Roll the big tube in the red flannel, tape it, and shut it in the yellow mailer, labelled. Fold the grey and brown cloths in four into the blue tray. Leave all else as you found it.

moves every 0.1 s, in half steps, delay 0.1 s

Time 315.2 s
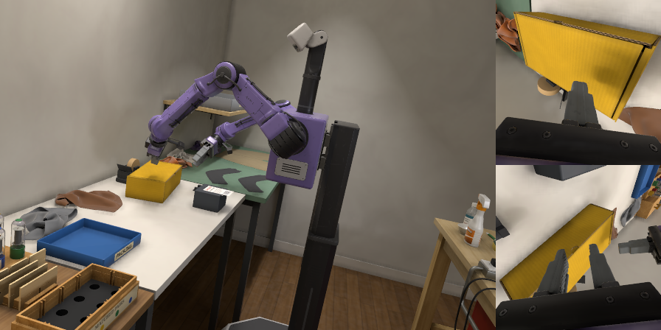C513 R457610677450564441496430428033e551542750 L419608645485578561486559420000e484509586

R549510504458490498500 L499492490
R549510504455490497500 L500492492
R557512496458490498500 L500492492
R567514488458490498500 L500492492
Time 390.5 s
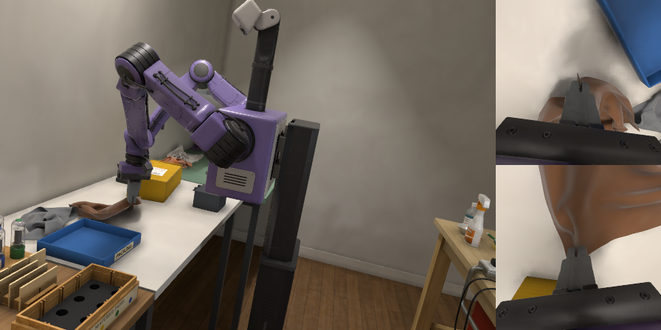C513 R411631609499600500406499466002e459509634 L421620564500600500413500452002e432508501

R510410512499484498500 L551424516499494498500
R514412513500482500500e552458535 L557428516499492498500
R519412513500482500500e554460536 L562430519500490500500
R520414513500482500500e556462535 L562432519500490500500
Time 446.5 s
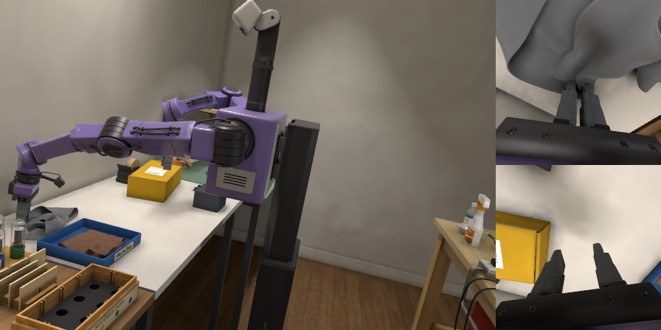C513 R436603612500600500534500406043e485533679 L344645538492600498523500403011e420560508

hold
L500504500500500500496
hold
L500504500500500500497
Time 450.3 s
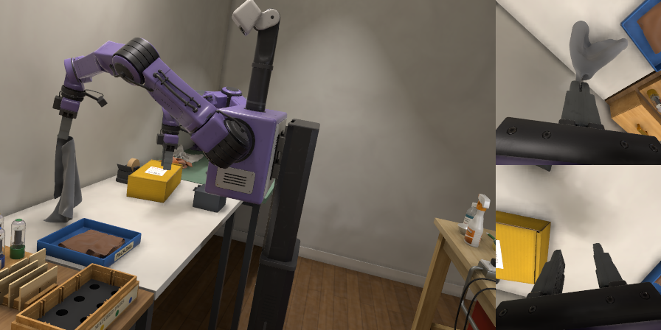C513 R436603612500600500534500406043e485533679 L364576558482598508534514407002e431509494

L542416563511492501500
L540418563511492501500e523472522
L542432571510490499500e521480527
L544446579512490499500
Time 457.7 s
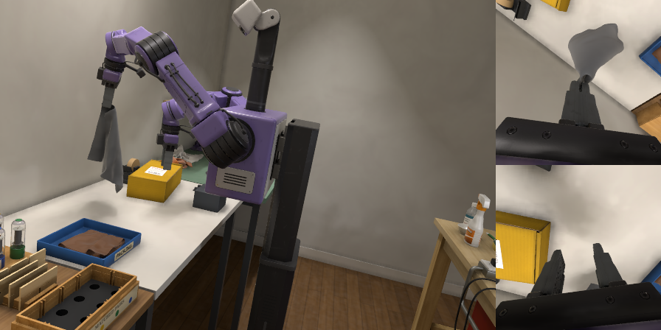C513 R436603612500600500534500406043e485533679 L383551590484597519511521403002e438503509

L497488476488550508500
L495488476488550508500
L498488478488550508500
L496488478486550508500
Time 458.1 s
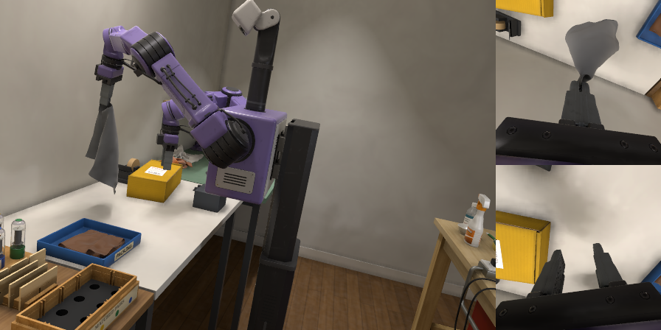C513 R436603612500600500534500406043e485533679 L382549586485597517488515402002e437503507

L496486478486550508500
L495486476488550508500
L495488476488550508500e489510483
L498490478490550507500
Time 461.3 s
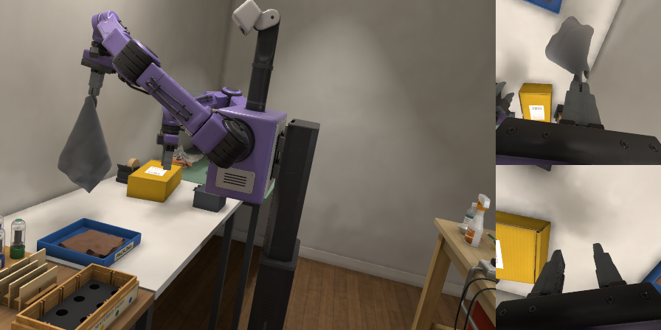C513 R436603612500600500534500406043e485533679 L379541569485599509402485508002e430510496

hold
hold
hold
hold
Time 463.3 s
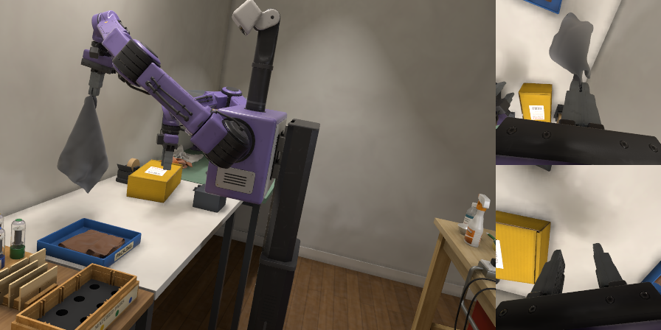C513 R436603612500600500534500406043e485533679 L379541569485599509402485508002e430510496

hold
hold
hold
hold
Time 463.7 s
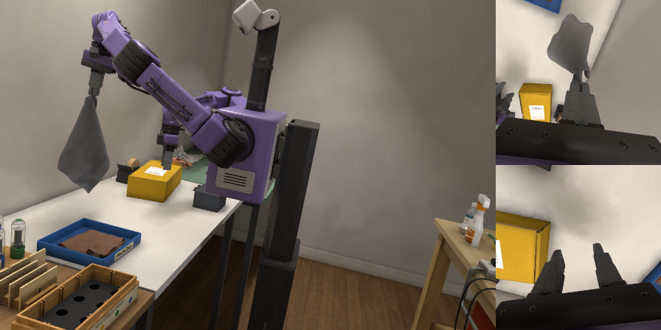C513 R436603612500600500534500406043e485533679 L379541569485599509402485508002e430510496

hold
hold
hold
hold
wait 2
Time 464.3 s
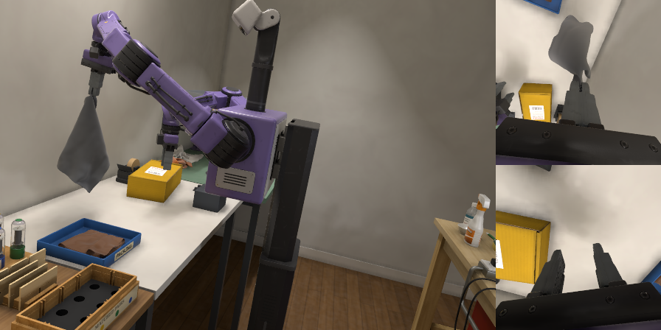C513 R436603612500600500534500406043e485533679 L379541569485599509402485508002e430510496

hold
hold
hold
hold
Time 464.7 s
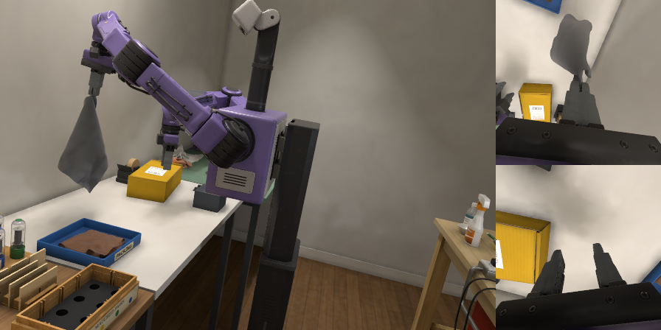C513 R436603612500600500534500406043e485533679 L379541569485599509402485508002e430510496

hold
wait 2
L501498502500506500500
L503498503499512502500
L504500505497522503500
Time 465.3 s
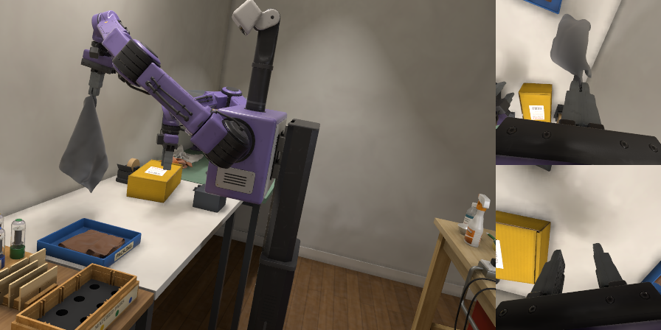C513 R436603612500600500534500406043e485533679 L379541569485599509402485509002e430510496

L504500507497530503500e492512502
L505500509495534504500e491514505
L505500509495536504500
L505500509495538504500
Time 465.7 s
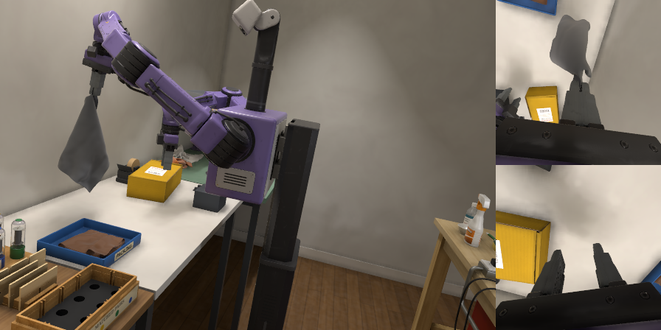C513 R436603612500600500534500406043e485533679 L380541570485598509404484522002e430511496

L505500509495538504500
L505500511495538504500
L505498511495538506500
L505498511495538506500
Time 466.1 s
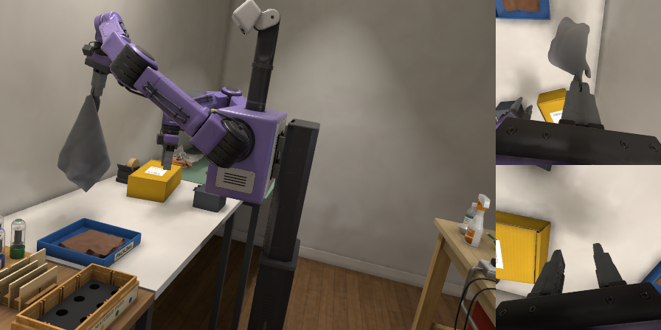C513 R436603612500600500534500406043e485533679 L381541572485598509412482543002e429513498

L505500509495538506500
L505500509495538504500
L505500509495538504500e492516509
L505500511495536504500
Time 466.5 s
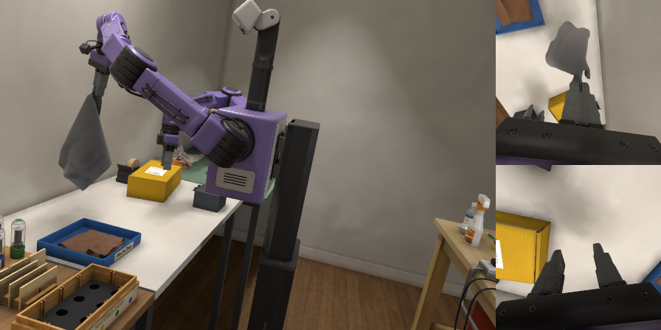C513 R436603612500600500534500406043e485533679 L381541573484598510421482558002e428514498

L505500511495536504500
L505500511495538504500
L505500511495538504500
L505498509495538506500
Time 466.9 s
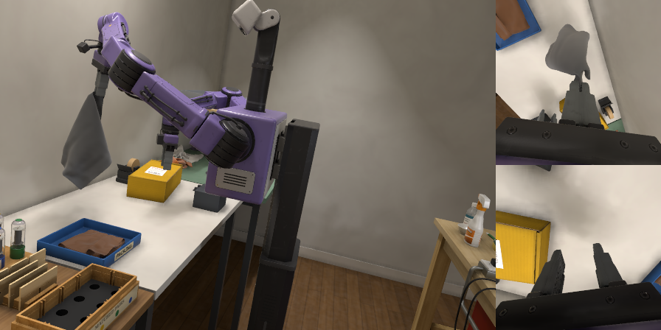C513 R436603612500600500534500406043e485533679 L382541575485598510436482575002e427516500

L505500509495538506500
L505500509495538506500
L505500511495538504500
L505500511495536504500
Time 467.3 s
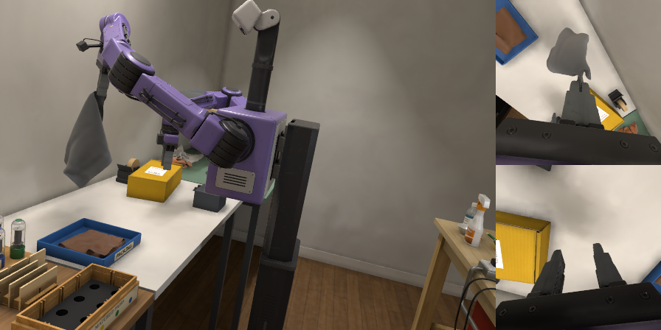C513 R436603612500600500534500406043e485533679 L383541576484598511451483585002e427517500

L505500511497536503500e493514511
L505500509497532503500e494514508
L504500507497526503500e493512506
hold
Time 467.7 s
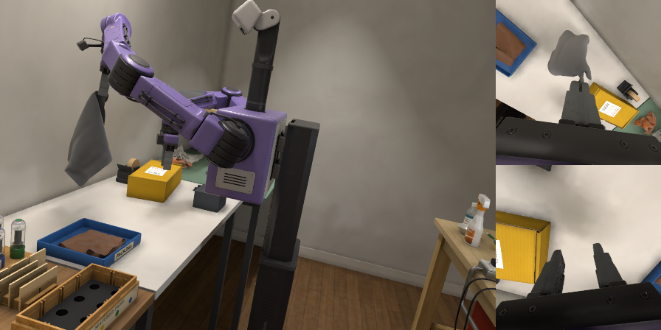C513 R436603612500600500534500406043e485533679 L383541578485598512469484594002e426519502

hold
L500500500500504500500
hold
hold
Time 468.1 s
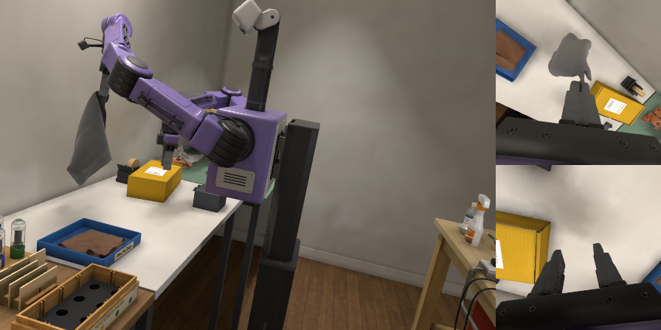C513 R436603612500600500534500406043e485533679 L384541579485598512475485596002e426519502

hold
hold
hold
hold
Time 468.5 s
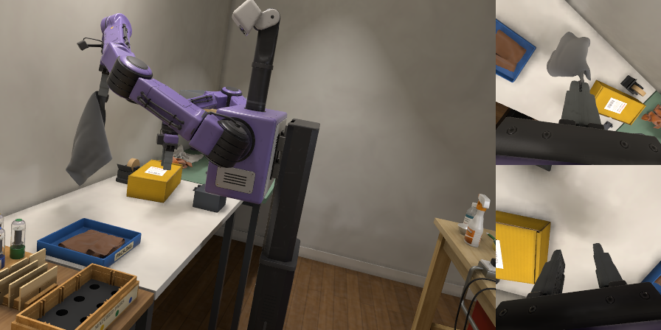C513 R436603612500600500534500406043e485533679 L383541579485598512476485596002e425520502

hold
hold
hold
hold
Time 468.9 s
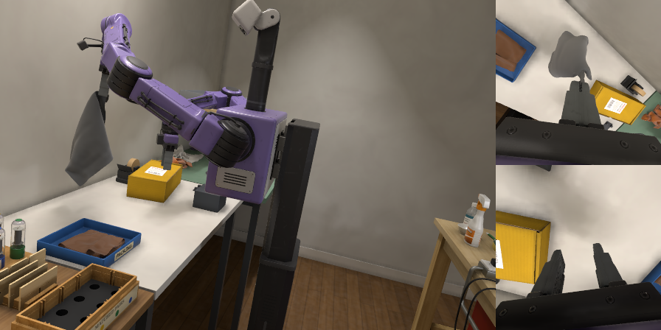C513 R436603612500600500534500406043e485533679 L383541579485598512476485596002e425520502

hold
hold
hold
hold
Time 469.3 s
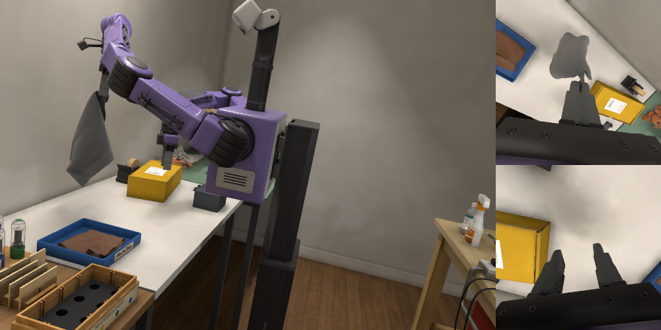C513 R436603612500600500534500406043e485533679 L383541579485598512476485596002e425520502

hold
hold
hold
hold
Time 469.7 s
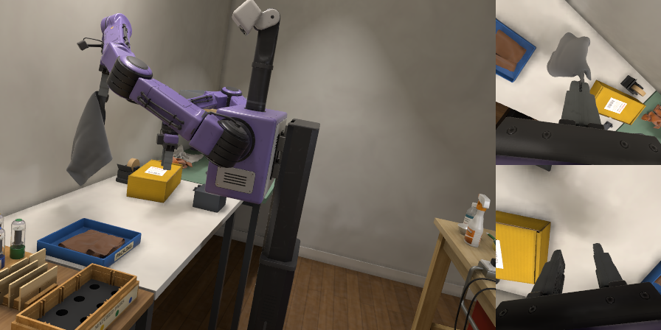C513 R436603612500600500534500406043e485533679 L383541579485598512476485596002e425520502

hold
hold
hold
hold
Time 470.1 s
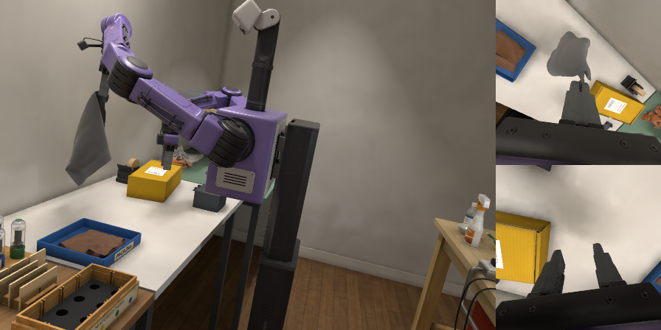C513 R436603612500600500534500406043e485533679 L383541579485598512476485596002e425520502

hold
hold
hold
hold
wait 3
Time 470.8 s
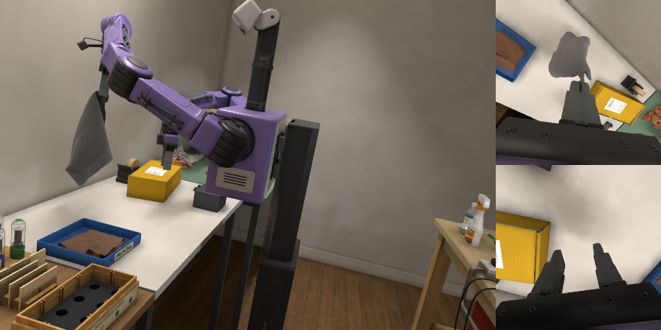C513 R436603612500600500534500406043e485533679 L383541579485598512476485596002e425520502

hold
hold
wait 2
R492498500497498505500
R483496499495494510500
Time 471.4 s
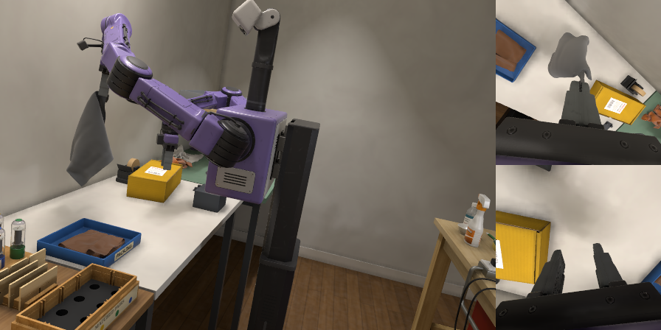C513 R436603612500600500534500406043e485533679 L383541579485598512476485596002e425520502

R468492499489490520500
R460490497487486527500
R451488498484484532500
R449488498483482534497
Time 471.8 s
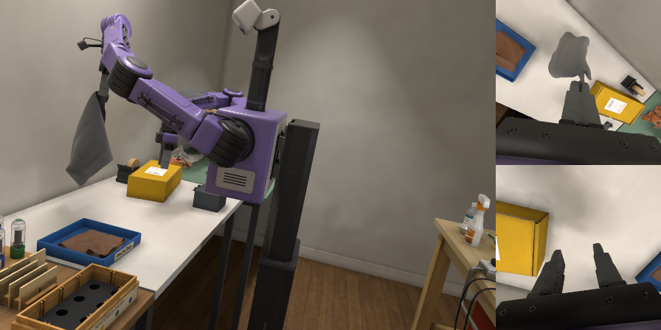C513 R433602612492600496538499407043e487534681 L383541578485598512476485596002e425520502

R447486497481482535500
R449486496481482535500
R447484497481484535500
R449484496482484537500
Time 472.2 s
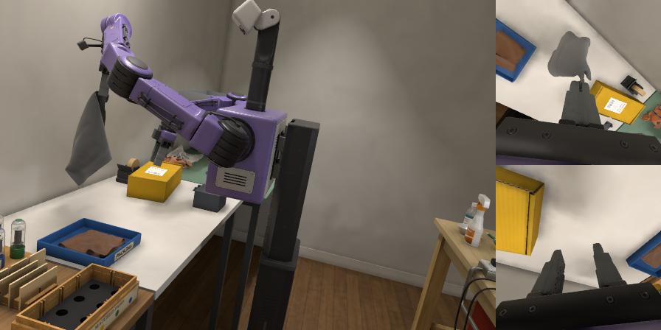C513 R425600612476596485547498412043e492538683 L383541579485598512476485596002e425520502

R449484496482484537500
R449482496482482537500
R448480494479482535500
R449480490477482534500
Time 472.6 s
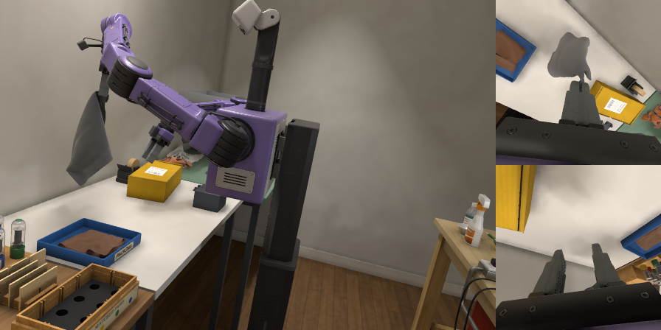C513 R417598611461588473554499416040e497542686 L383541579485598512476485596002e425520502

R450478486474484531500
R451476483474484531500e511522503
R451474481473484529500e505524503
R453474481471484529500
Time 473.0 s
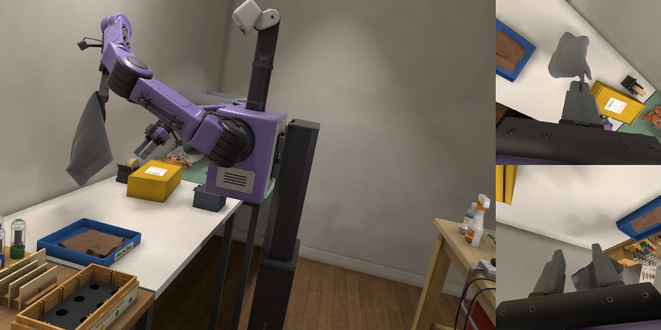C513 R409595609450576459562499422040e500545686 L383541579485598512476485596002e425520502

R453472481471484529500
R453472481471484529500
R453472481471484529500
R453472481471484529500
